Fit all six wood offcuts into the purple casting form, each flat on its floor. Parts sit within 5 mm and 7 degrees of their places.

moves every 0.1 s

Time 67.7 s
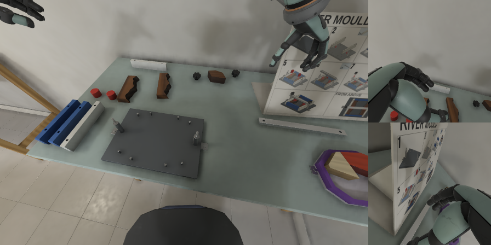C555 R573548329500600500599500485067t512499605i518578605m503579606e590493274 L440519314576557530536500407046t513490604i517432605m503431605e372524222

B500499555
B500500546
B500500537
B500500526
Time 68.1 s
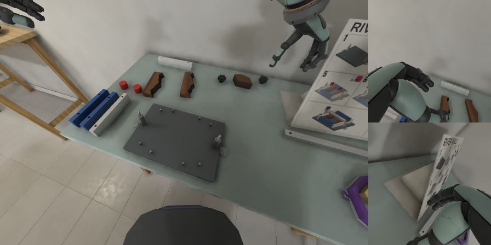C555 R574548329501600500599499485067t512499605i518578605m503579606e592493272 L440519314576557530536500407046t513490604i517432605m503431605e373524226

B501500515
hold
hold
R502499499
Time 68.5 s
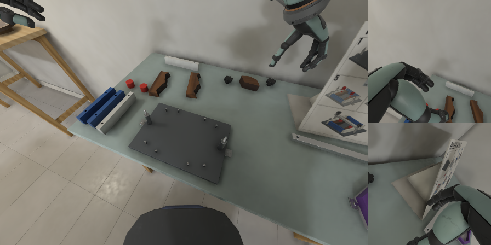C555 R574548329501600500599499485067t512499605i518578605m503579606e592493272 L440519314576557529536500407046t513490604i517432605m503431605e373524225

hold
hold
hold
hold
hold
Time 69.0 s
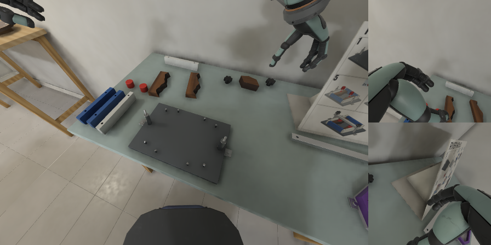C555 R574548329500600500599500485067t512499605i518578605m503579606e592493272 L440519314576557529536500407046t513490604i517432605m503431605e373524225

R501504506
R501510516
R502518527500499500500
R502526537
